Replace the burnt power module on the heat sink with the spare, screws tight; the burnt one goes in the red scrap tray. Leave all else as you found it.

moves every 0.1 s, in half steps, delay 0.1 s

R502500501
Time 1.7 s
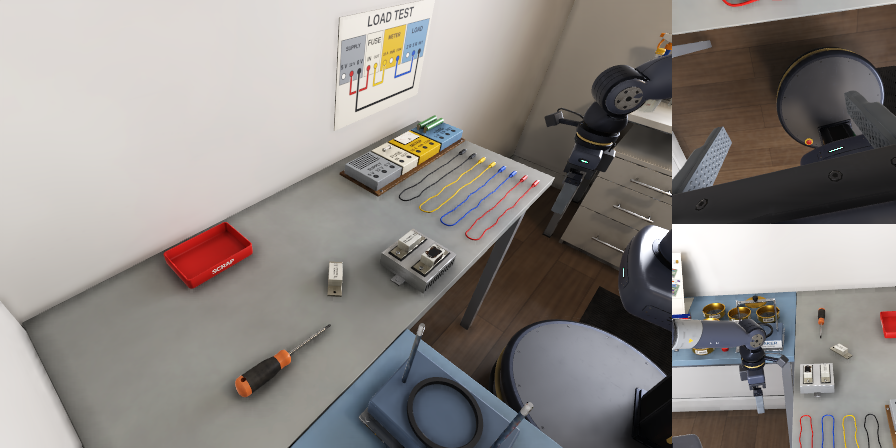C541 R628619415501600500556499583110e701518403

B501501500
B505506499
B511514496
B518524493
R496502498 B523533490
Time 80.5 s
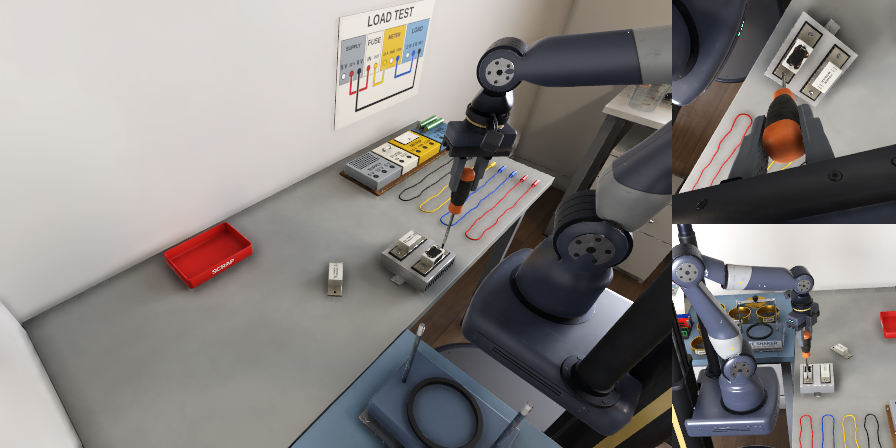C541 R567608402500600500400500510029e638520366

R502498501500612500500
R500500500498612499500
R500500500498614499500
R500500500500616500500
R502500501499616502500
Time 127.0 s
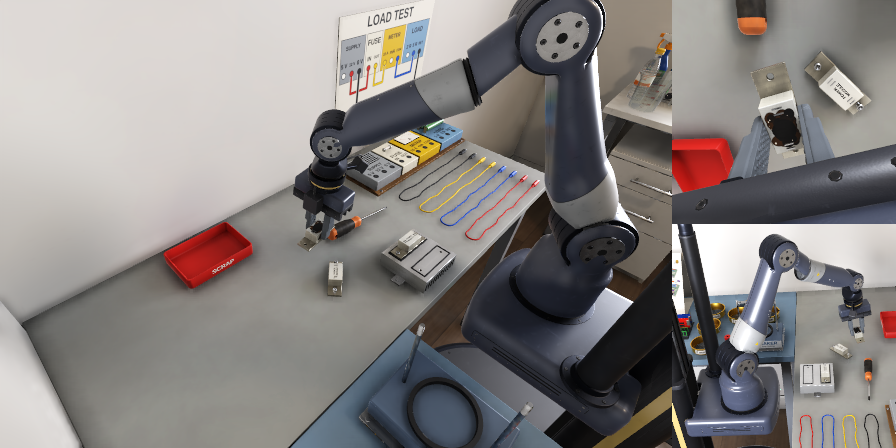C541 R490637400489599507584513447028e567533384

R376496508503490508500
R378496509503490508500
R378498509503490508500
R378500509505490507500
R385512508505490507500
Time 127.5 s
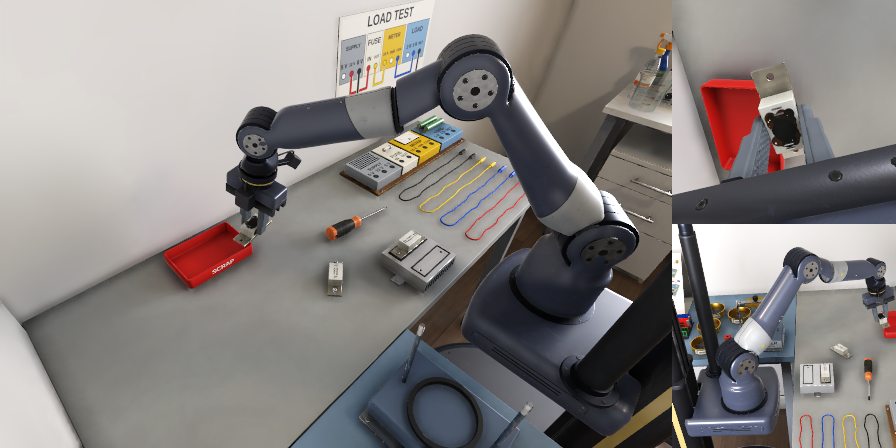C541 R456637402483598509587519455028e546554385

R402528506503492508500
R441538505502494505500
R476538503
R497522501
R502506501499500502500
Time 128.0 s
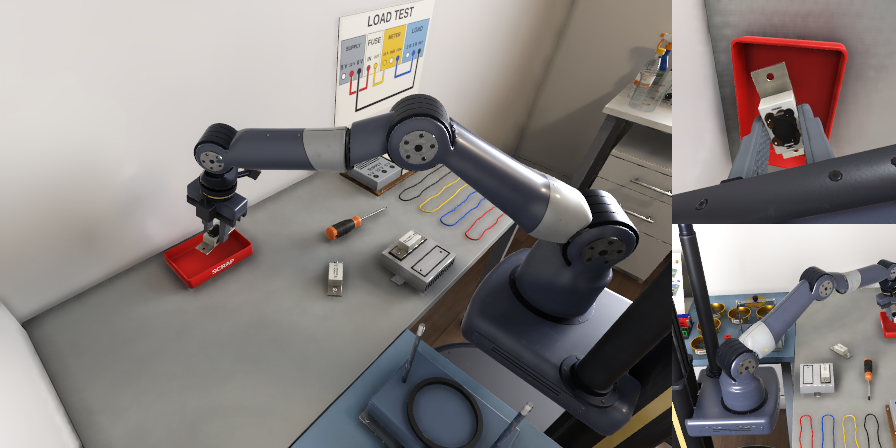C541 R442646403480597510589522459028e536571386

hold
hold
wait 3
R504494500
hold
hold
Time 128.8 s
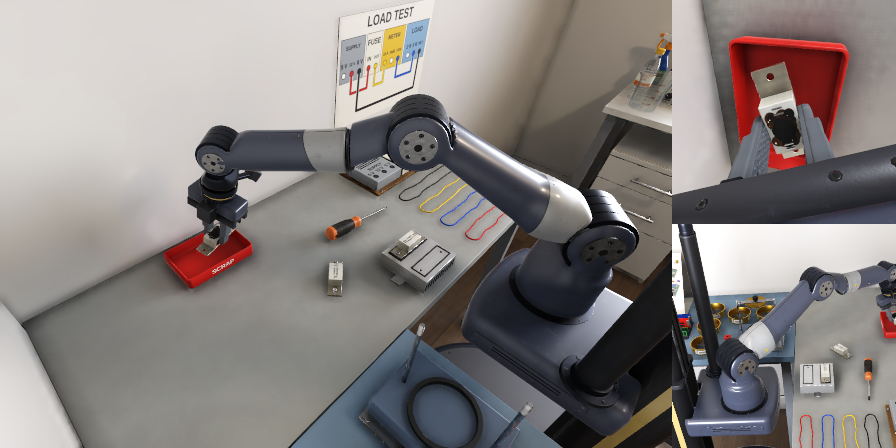C541 R442646403479597509588523459028e536570386

hold
R503514499
R503532499
R503540499
R502536501
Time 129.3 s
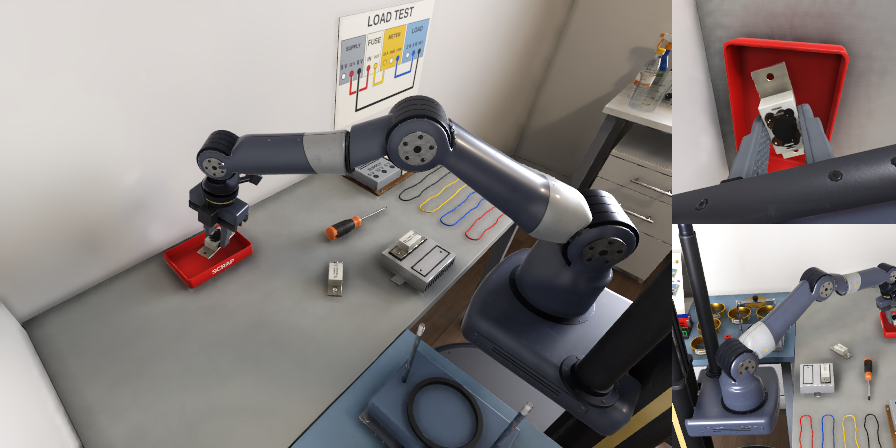C541 R442650403480597509588522459028e535572386

R502526501
R502514501
hold
hold
R503498499
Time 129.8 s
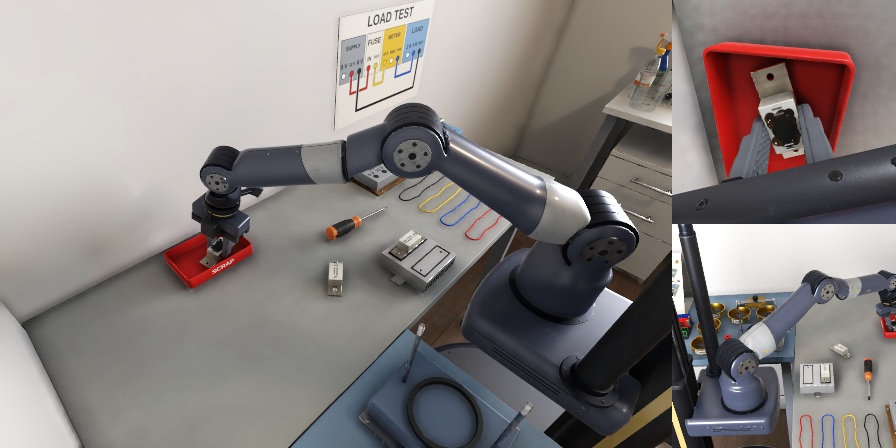C541 R442656403480597510588523459028e534574386

hold
hold
hold
R503498499500500500512
hold
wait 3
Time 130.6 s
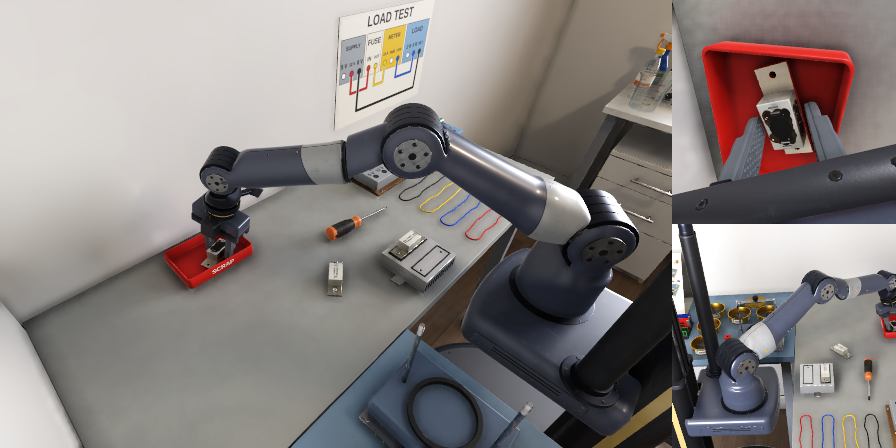C541 R442656403480597510589522459040e534574386

hold
R502474501500500500504
R506448501
R520420497498496499500
R541408490497492496500
R576424483498488495500
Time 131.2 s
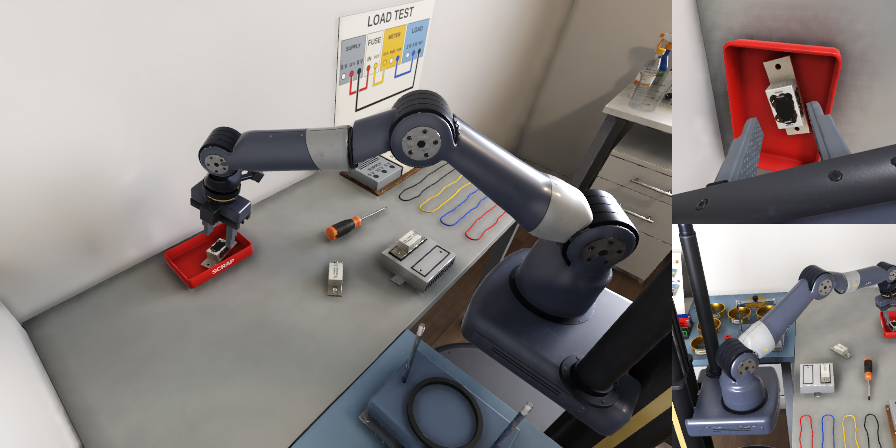C541 R446641402481598508590521462044e539564386

R605458476497482492500
R620482473497478489500
R622496473496478487500
R625500473496478487500
R622500473498478487500
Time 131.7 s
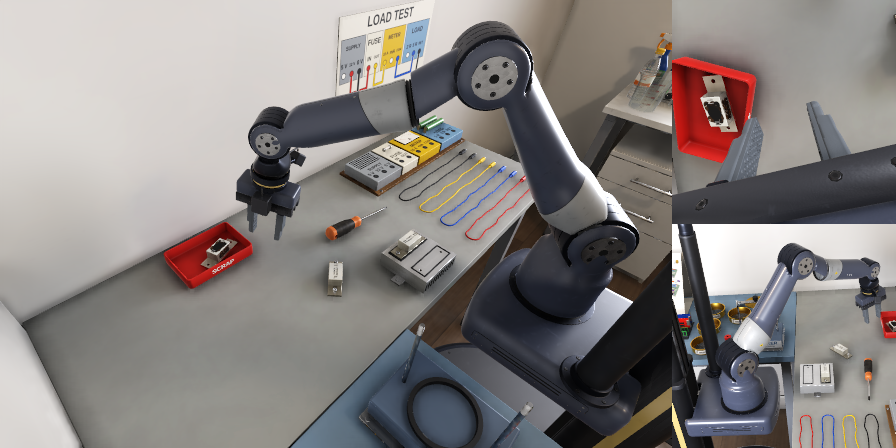C541 R477636395489599502597511479044e559540383

R625502473498478487500
R621508475498480486500
R603534479499482488500
R582560482500484491500
R548562489
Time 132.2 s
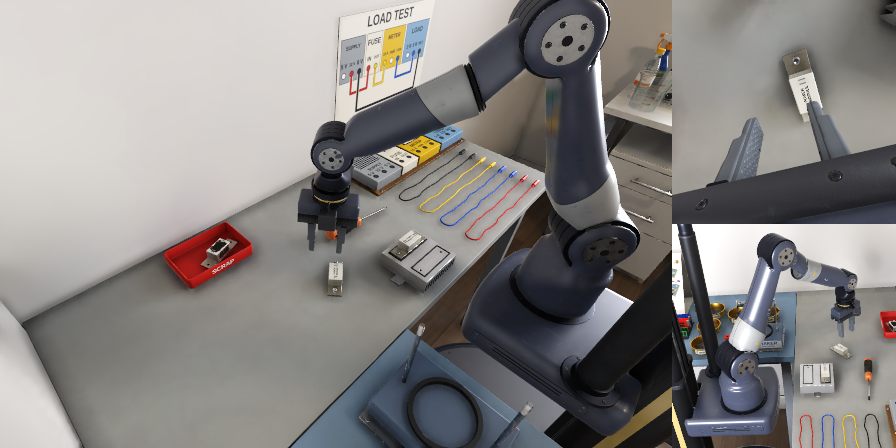C541 R506643388498600500600502497044e571531381

R520548497499498497500
R506528501
hold
hold
hold
hold
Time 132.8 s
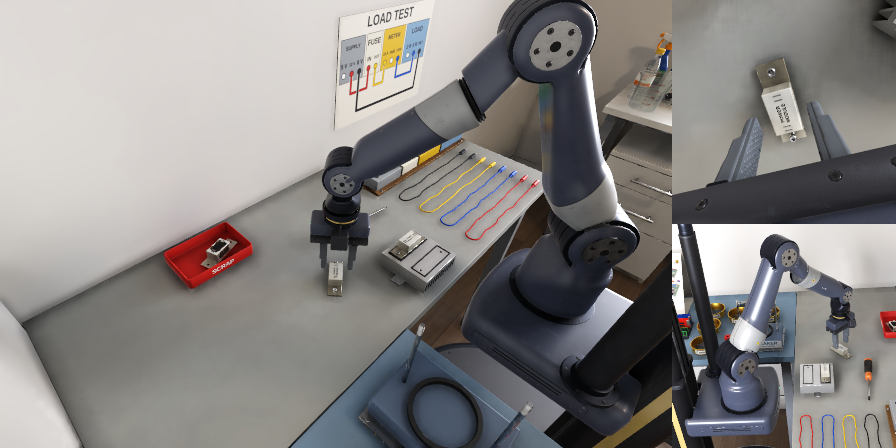C541 R508650388500600500600500498044e568532381

hold
R500500500
hold
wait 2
R502514501
R502528501
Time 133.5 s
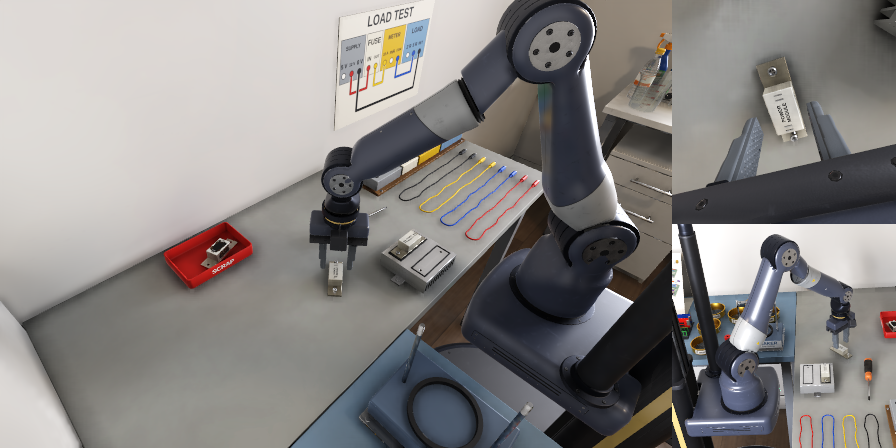C541 R508651388500600500600500498044e567533381

R501532498
R501528498
R503516499
R502504501
hold
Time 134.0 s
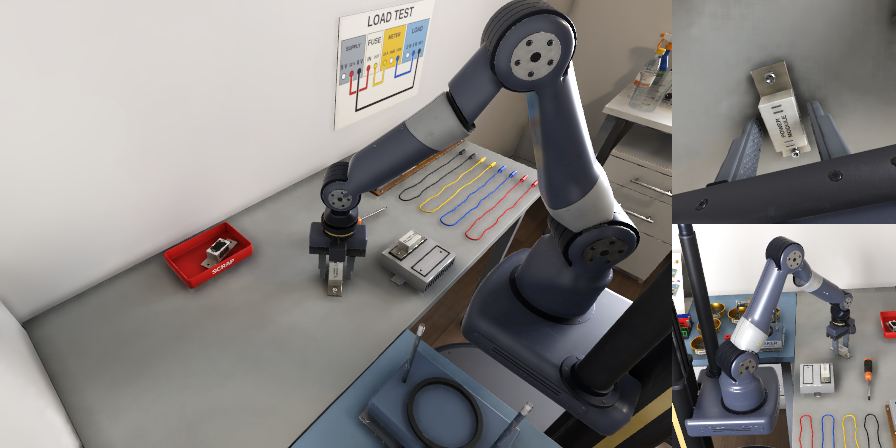C541 R508657387500600500600500498044e564536381

R502498501500500500460
R502498501500500500460
R502498501500500500460
hold
hold
hold
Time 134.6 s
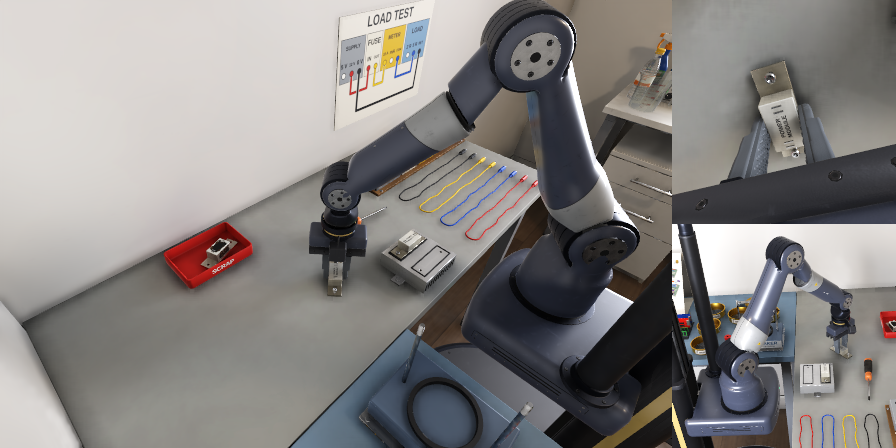C541 R507657388500600500600500498028e564536381

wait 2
R502478501
R504452502
R512424502500504500500
R525408504500510500500
R550408508500520500500
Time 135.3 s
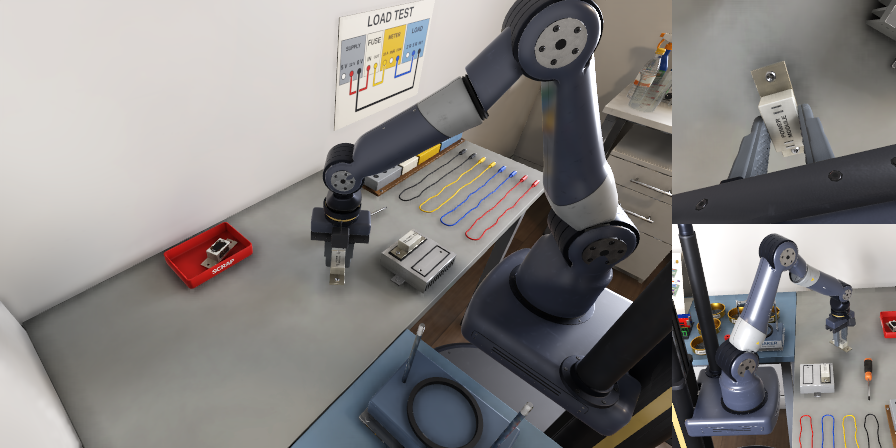C541 R510643388500600500600500494028e574529381

R573424511500530500500
R591452511500536500500
R601476514500540500500
R606490517498542499500
R608498518498544499500
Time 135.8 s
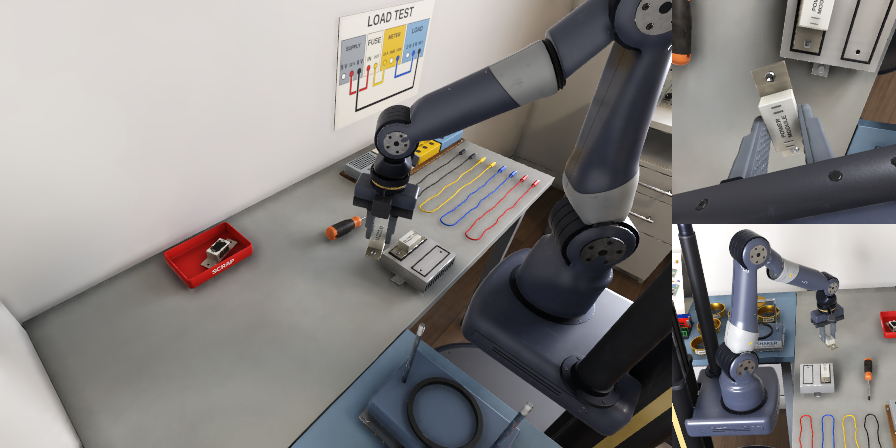C541 R534631391499600500592501461028e599519379

R604502516501542498500
R603510515501540498500
R586534513500534500500
R564556511500526500500
R535556507501514498500
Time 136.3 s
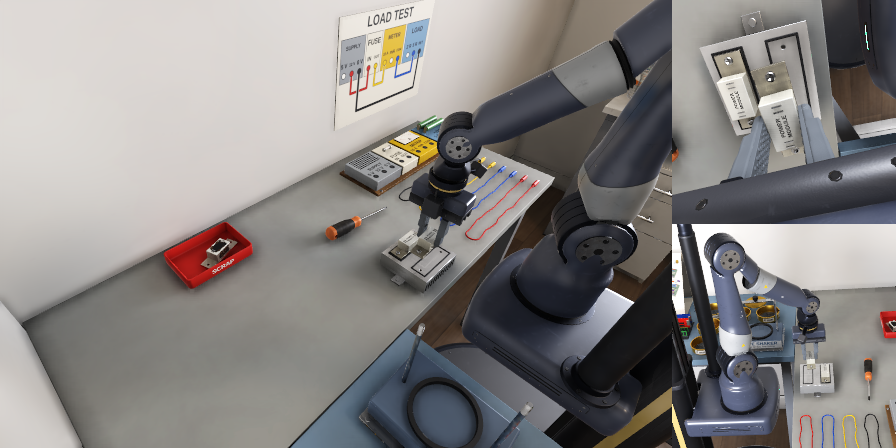C541 R558639395499600500574500433028e613517378

R514544503501506498500
R504522502
R502506501
hold
hold
hold
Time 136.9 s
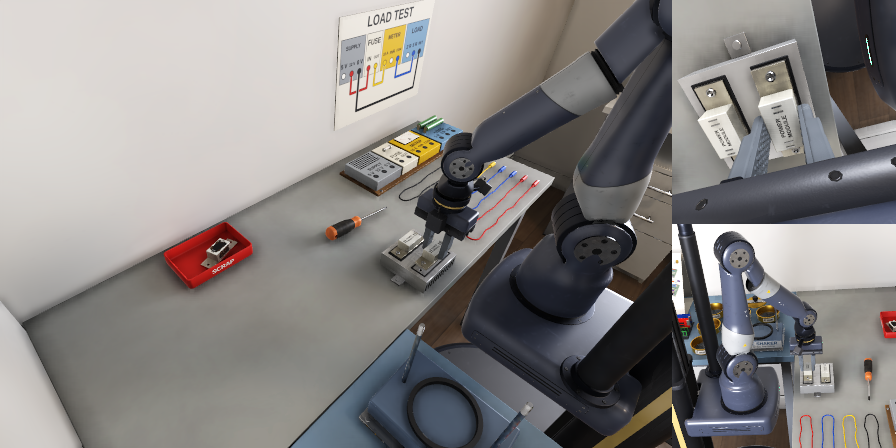C541 R560645395500600500572500431028e607518379

R498502499
R499508497
R501510498
R500506500
R499506502
R502506501
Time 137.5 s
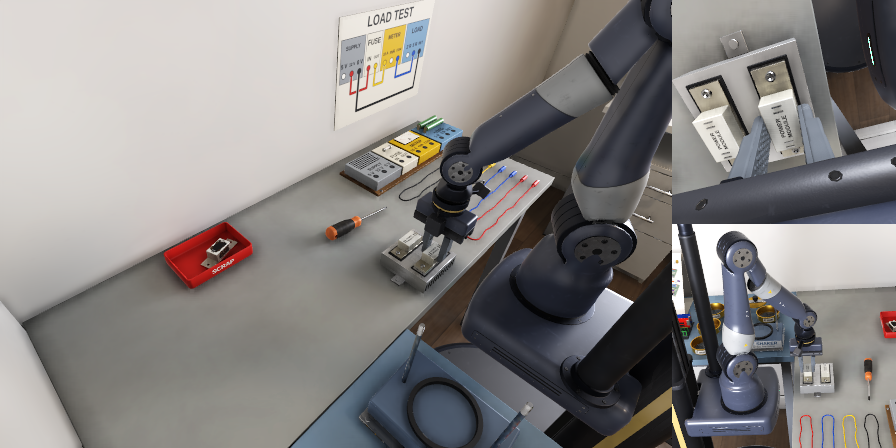C541 R560647395500600500572500431029e605518380

R502506501
R500506500
R500506500
R502498501
hold
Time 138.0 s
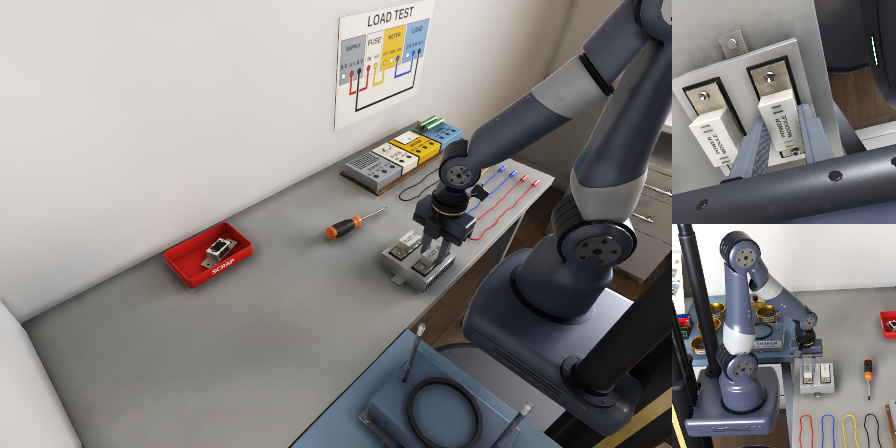C541 R560648395500600500572500431028e603519381

hold
hold
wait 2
R500500500500500500516
hold
hold
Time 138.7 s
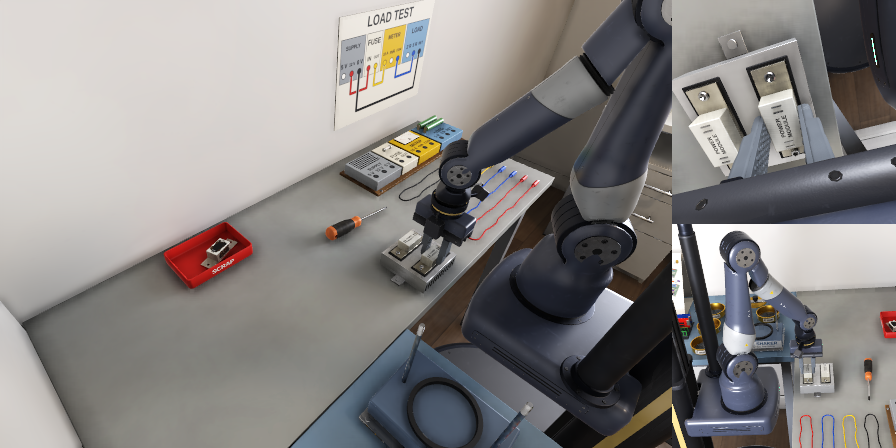C541 R560648395500600500572500431037e603519381

hold
hold
hold
R502478501500498500505
R499454502499494502500
R487438507496478503500
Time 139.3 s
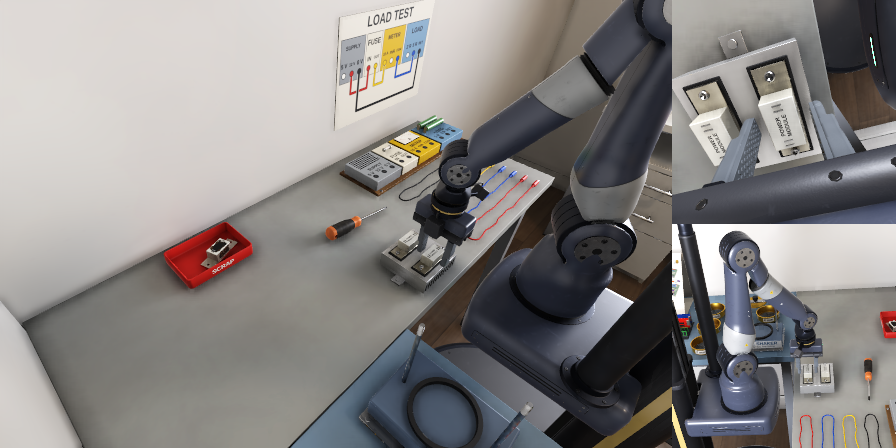C541 R560645395500600500573500432049e609518379

R473438513494456503500
R459462517490434506500
R453486521488420505500
R450498522487416502500
R450500523486414502500
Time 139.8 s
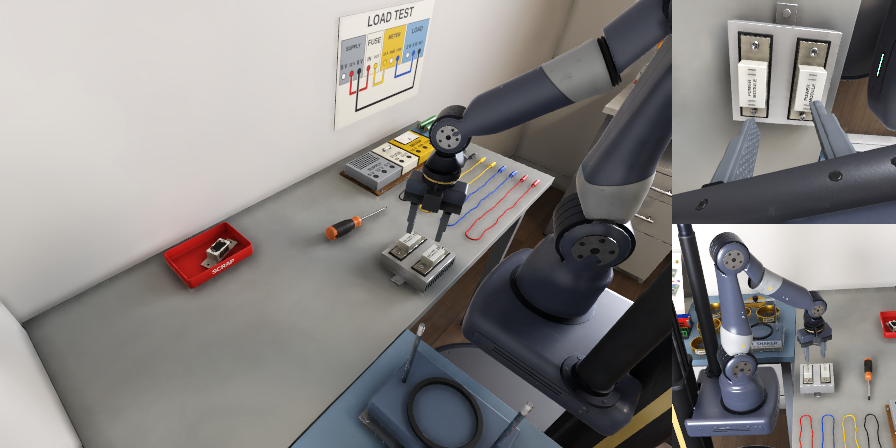C541 R550635399498600491598500478049e606518381

R451500524485412499500
R454500523486412497500
R454500523487412495500
R456500524488412494500
R455498526489414490500
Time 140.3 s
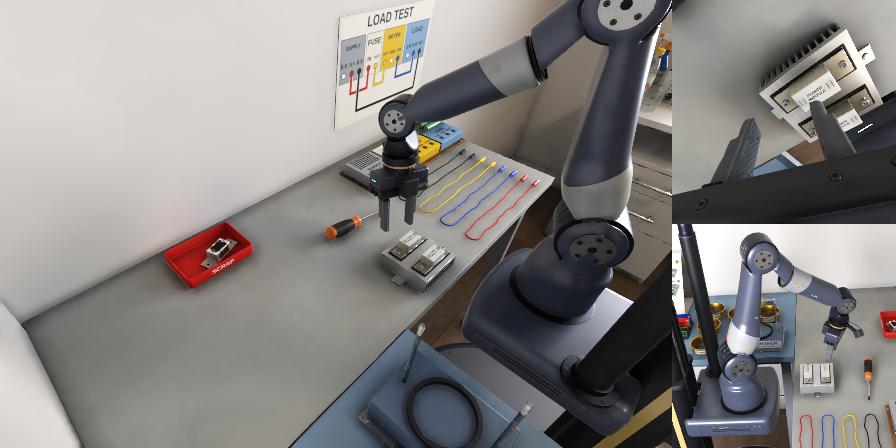C541 R537635405513597481582500557049e586524390

R457498527490414488500
R456500529493412487500
R455500531495414488500
R454498532498414487500
R456498533501416485500
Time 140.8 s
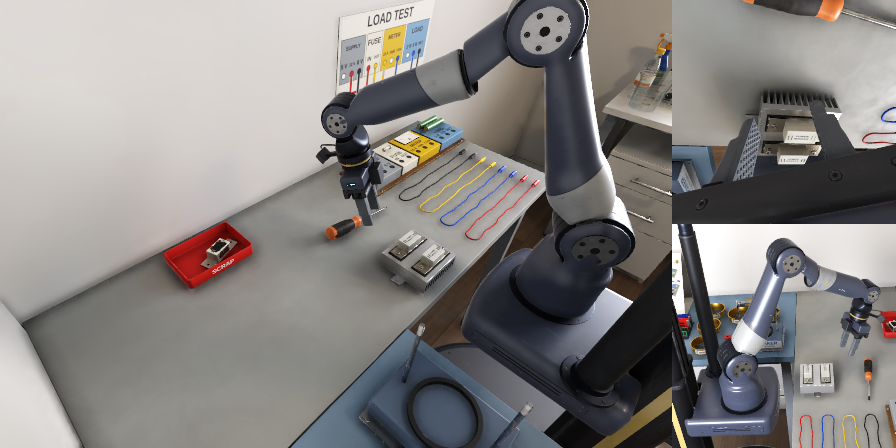C541 R524634413536593495514500599049e568534393

R453498534503416486500
R453502534505416487500
R457522531506424489500
R465544524506440492500
R478550516505464496500
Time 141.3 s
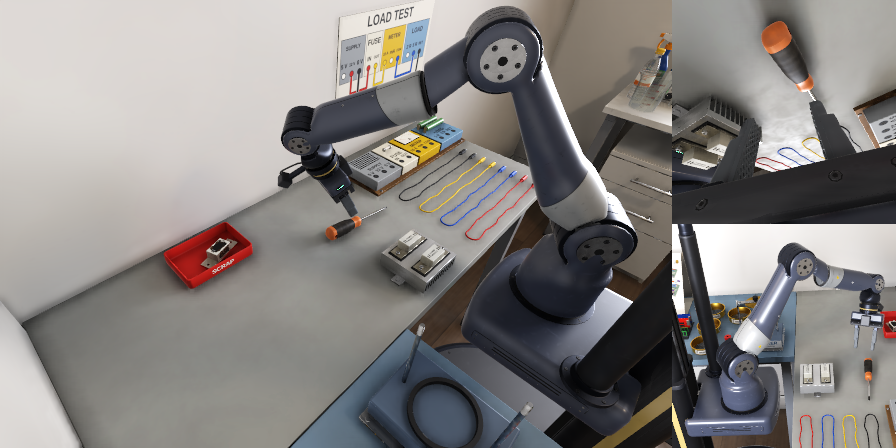C541 R511638422540588527444500583049e557543389

R495544506501486498500
R502524501
hold
hold
hold
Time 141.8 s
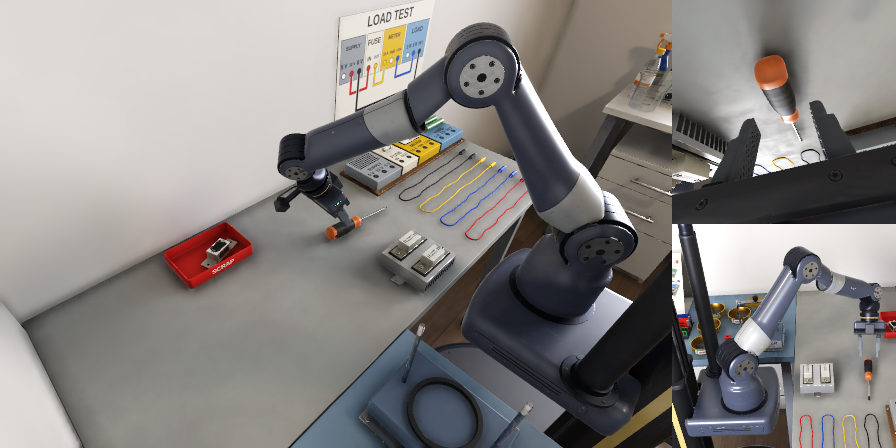C541 R509645423538587532435500576049e554545389

hold
hold
hold
R504498500
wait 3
R502514501
R500528500
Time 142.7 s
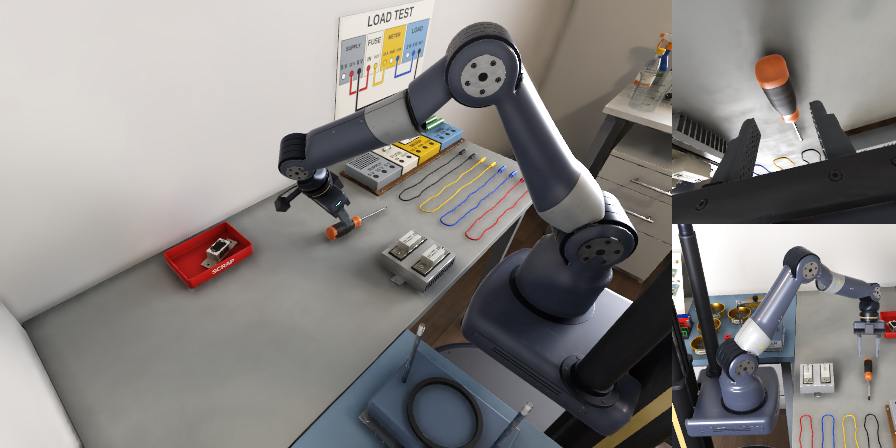C541 R509646423538587532435500576049e554546389

R501540498
R501544498
R503538499500502500500
R500528500
R500514500
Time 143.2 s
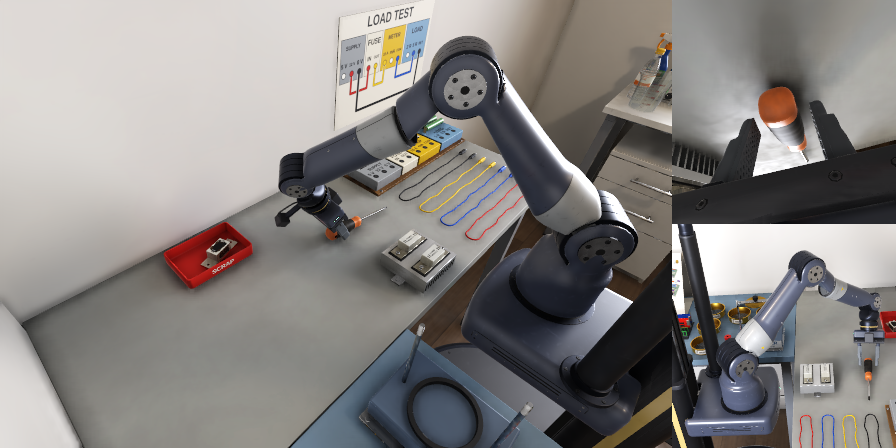C541 R509657423539586532436500577049e549551390

R502504501
hold
R503498499499500502460
R503498499500500500460
R502498501502500501460
R502498501502500501465
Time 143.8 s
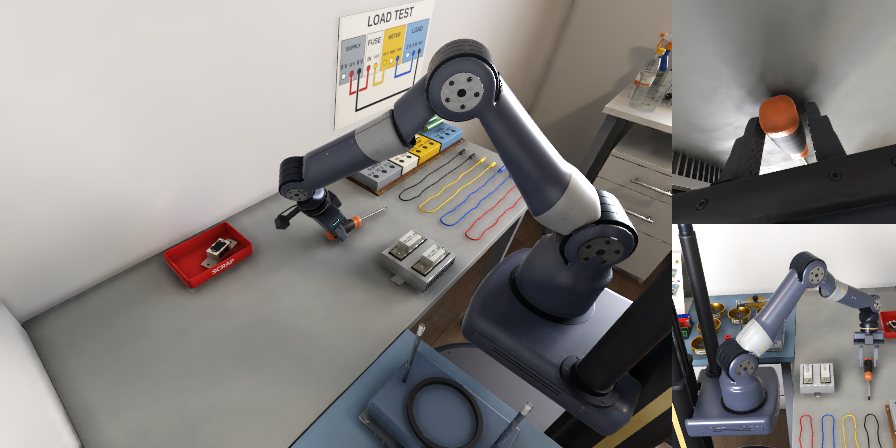C541 R509658423539586532436500577031e549551390

hold
hold
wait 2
R503478499496500503500
R503456499495500506500
R502436501488500514500
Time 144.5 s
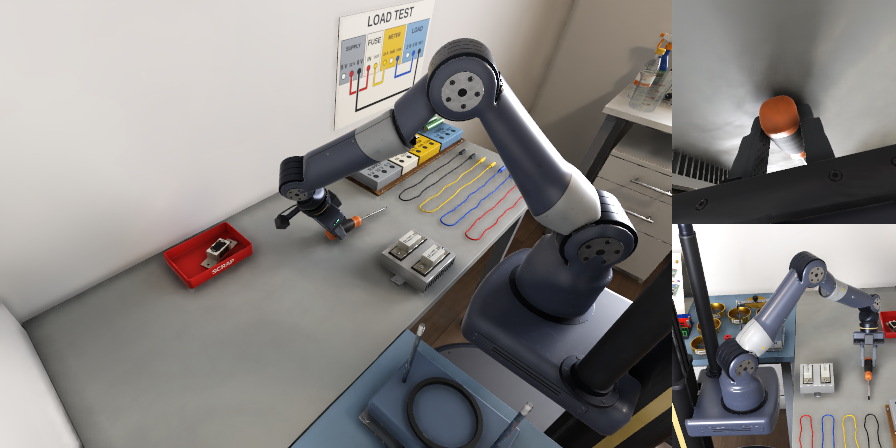C541 R509654423537588531436500576029e552548390

R500424500481500524500
R500414500472498533500
R501414498468494535500
R499412497464492540500
R499418497464490540500
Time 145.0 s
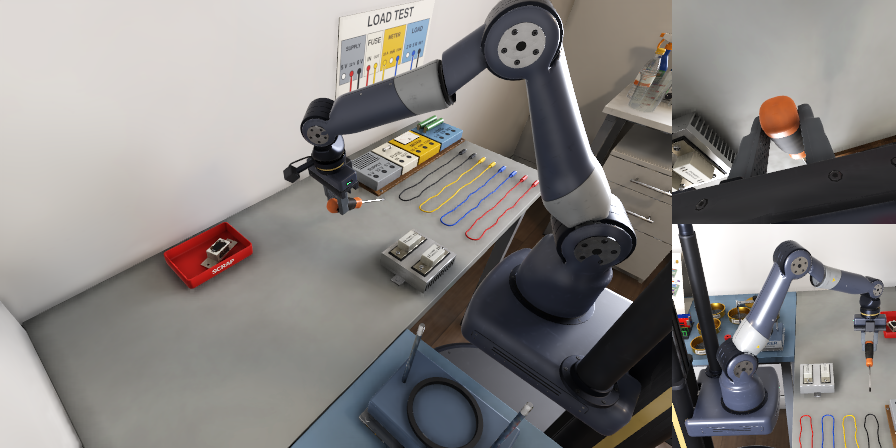C541 R509634422511599510433500575029e573531393

R498426499461488540500
R499432497458486541500
R499440497454484541500
R499448497452482540500
R499462497449480541500
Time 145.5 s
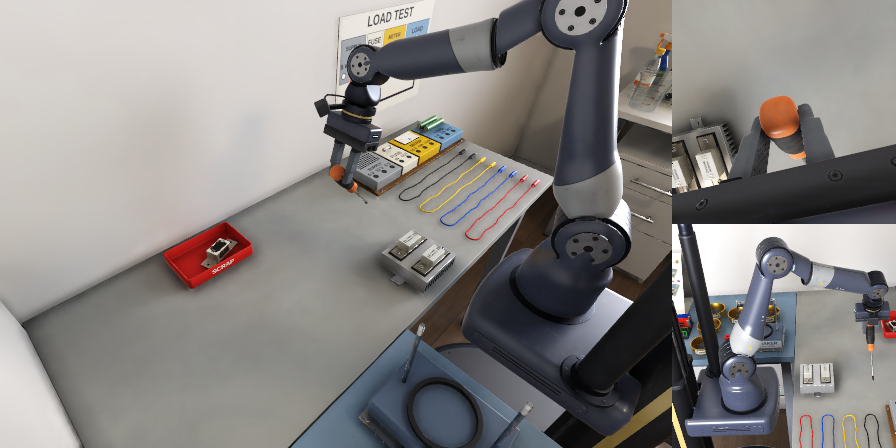C541 R508615421474592469424500565029e587526398

R500478496448478538500
R499494497453480534500
R499510497458484528500
R499524497473490517500
R501530498489494508500
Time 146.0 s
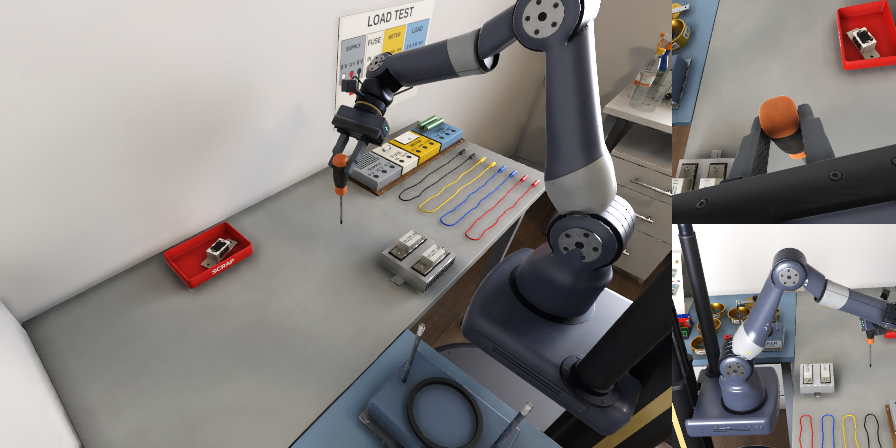C541 R507613421458558430414500551029e581534412

R504520497
hold
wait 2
R501502498
R501506498
R501510498
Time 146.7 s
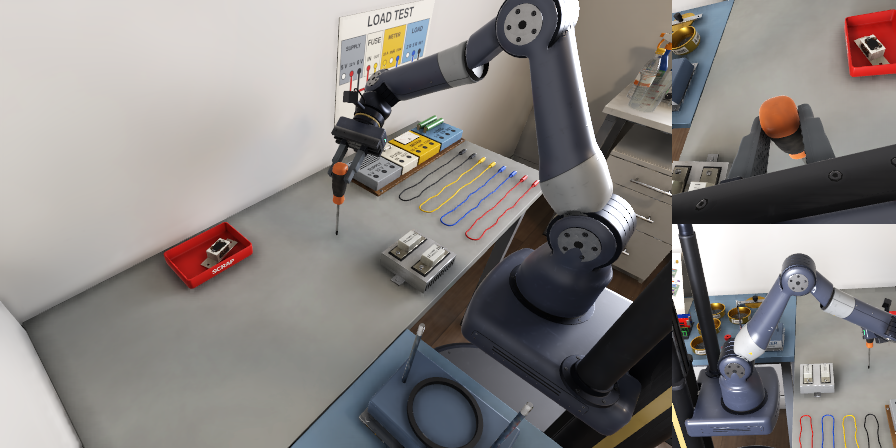C541 R507617420459556428413500550029e580535414

hold
R501510498507500495500
R501510498520500488500
R502510501530500482500
R504512502535500480500
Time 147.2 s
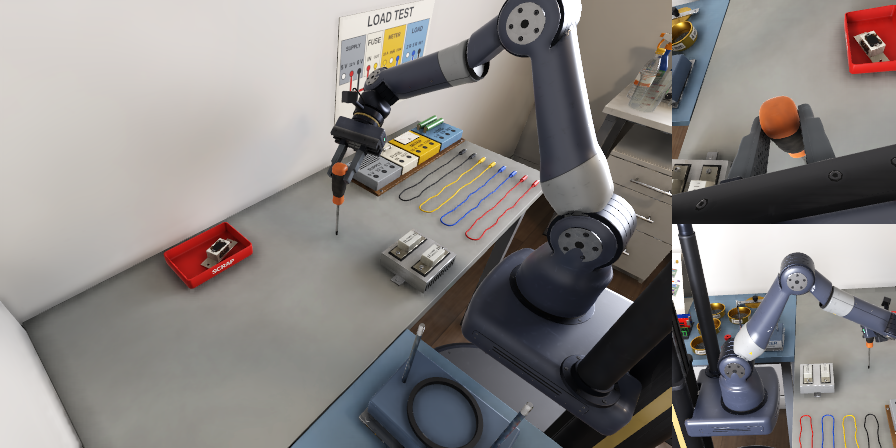C541 R507617420461563433413500550029e581533410

R505512503536500478500
R505514503536500478500
R504514505536500478500
R504514505536500478500
R504514505535500480500
